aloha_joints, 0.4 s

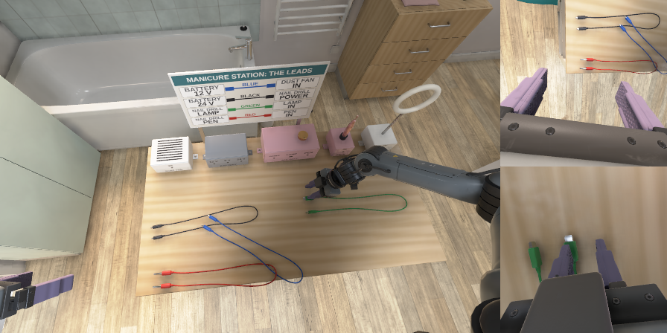R joints 38 61 -79 84 -39 3 26, 399 -333 869, 10 41 -91, 97 -24 0, 34. L joints 105 97 -97 134 -80 11 -72, 328 376 1215, 16 -27 -95, -37 -91 20, 94. Torso joints 696. Base. Head -19 66. Camera 216 -20 1726, 38 -13 -91, -33 -94 0
[1.836, 1.696, -1.701, 2.335, -1.388, 0.190, -1.252, 1.00, 0.659, 1.059, -1.380, 1.464, -0.688, 0.057, 0.456, 0.36, 0.696, 0.000, 0.000, 0.000, -0.334, 1.151]

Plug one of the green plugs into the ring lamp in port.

[1.837, 1.696, -1.701, 2.335, -1.389, 0.191, -1.253, 1.00, 0.640, 1.092, -1.376, 1.514, -0.673, 0.044, 0.465, 0.36, 0.696, 0.000, 0.000, 0.000, -0.335, 1.151]
